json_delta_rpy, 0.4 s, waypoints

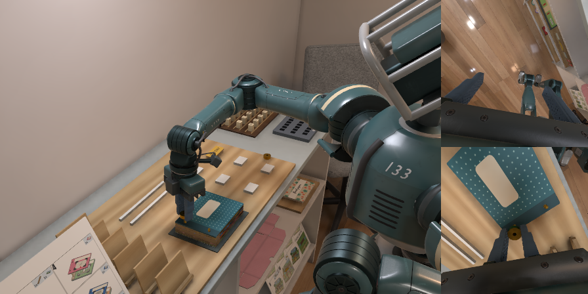R 433 -295 82, 0 0 -100, -40 92 0, 24. L 393 339 265, 0 0 -100, 0 -100 0, 110. Base. Camera 633 662 827, -25 -83 -49, -96 28 2

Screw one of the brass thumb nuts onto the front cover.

{"right": {"position": {"x": -0.8, "y": 0.5, "z": -4.7}, "rotation": {"roll": 0.0, "pitch": 0.0, "yaw": -0.1}, "grip": 0.00}, "left": {"position": {"x": -0.1, "y": -0.2, "z": -0.2}}}
